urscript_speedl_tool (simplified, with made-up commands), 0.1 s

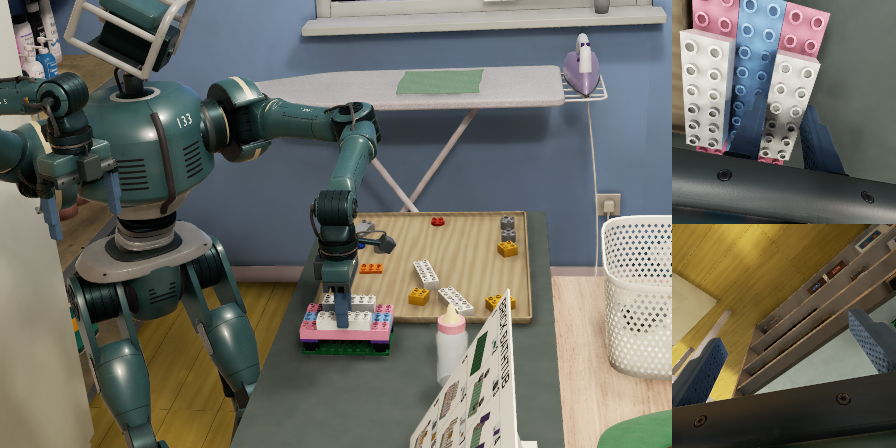R -453 620 1514, 0 100 -1, 62 1 78, 110. L -48 872 1594, 0 100 -1, -16 -1 -99, 30. Base. Camera 945, -3 40 92, 100 7 0

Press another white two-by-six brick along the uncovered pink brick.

right: speedl(in_tool([0.000, 0.000, 0.000, 0.00, 0.00, 0.00]), a=5)
right: rq_move(0)
left: speedl(in_tool([0.000, 0.005, -0.015, 0.00, 0.00, 0.00]), a=5)
left: rq_move(211)
set_base([0.000, 0.000, 0.00])
